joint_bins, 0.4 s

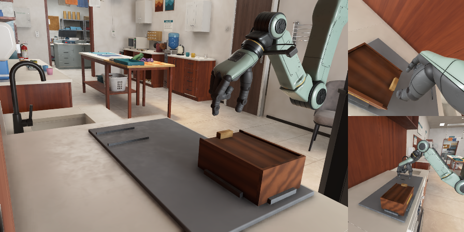R joints -37 4 133 -6 -98 -2, 448 264 182, 7 -8 -100, 82 57 1, 44, tips 19 13 149, 20 100 150, 8 52 89, -13 48 80. Torso joints 824. Base. Camera 577 1014 371, 3 -96 -28, -100 -4 4

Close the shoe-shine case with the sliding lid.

128 151 143 127 91 124 134 128 122 128 128 134 128 128 128 128 128 128 128 128 128 128 128
